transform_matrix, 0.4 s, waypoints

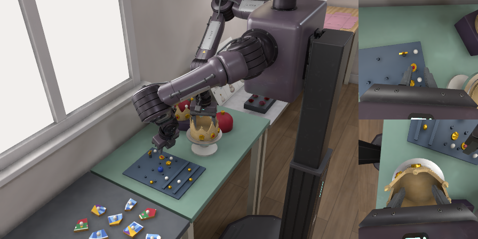R 351 8 119, 0 -1 -100, 93 38 -1, 70. L 463 164 61, 36 -22 -90, -27 -95 13, 29. Base. Camera -296 1084 966, 49 -68 -54, -83 -56 -5
right matrix: -0.376 0.927 -0.002 0.351 0.927 0.376 -0.009 0.008 -0.007 -0.006 -1.000 0.119; gripper: 0.070
left matrix: 0.891 -0.273 0.362 0.463 -0.202 -0.954 -0.224 0.164 0.406 0.126 -0.905 0.061; gripper: 0.029
base: 0.000 0.000 0.000

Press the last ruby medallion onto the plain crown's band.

right matrix: -0.376 0.927 -0.003 0.351 0.927 0.376 -0.009 0.008 -0.007 -0.006 -1.000 0.119
left matrix: 0.831 -0.417 0.369 0.475 -0.382 -0.909 -0.168 0.169 0.405 -0.001 -0.914 0.042
